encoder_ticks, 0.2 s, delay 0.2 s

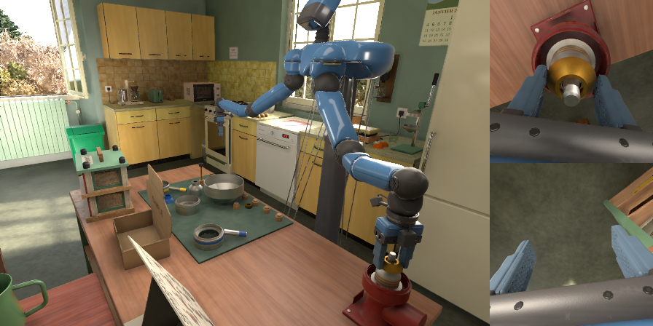R joints 51 50 50 0 -100 -51, 469 -698 954, 0 0 -100, 0 100 0, 94. L joints 86 51 51 0 -102 0, 121 836 972, 0 0 -100, -100 7 0, 58. Torso joints 702. Base. Camera 589 1380 1453, -14 -93 -34, -99 14 2
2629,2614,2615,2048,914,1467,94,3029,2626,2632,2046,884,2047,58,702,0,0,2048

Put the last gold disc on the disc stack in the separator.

2629,2614,2616,2048,914,1467,94,3028,2623,2596,2046,923,2047,73,702,0,0,2048
